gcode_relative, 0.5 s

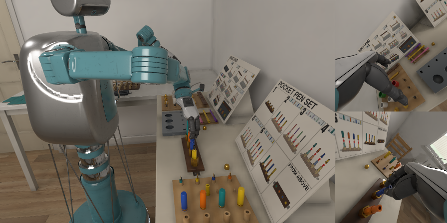R 473 -225 96, 0 -6 -100, 11 -99 6, 2, tips 15 37 124, 24 53 125, 7 56 126. L 409 238 225, 0 0 -100, -100 0 0, 96, tips 15 12 123, 21 -106 124, 4 -106 125. Base. Camera 388 -909 492, 0 92 -40, 100 -3 -7

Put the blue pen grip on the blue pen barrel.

T1 G91 G1 X0.3 Y-1.9 Z0.1 A0.0 B-0.2 C-57.2 S0.0
T1 M100 (thumb) 1.3 0.6 -0.2
T1 M100 (middle) -0.5 -0.9 -1.5
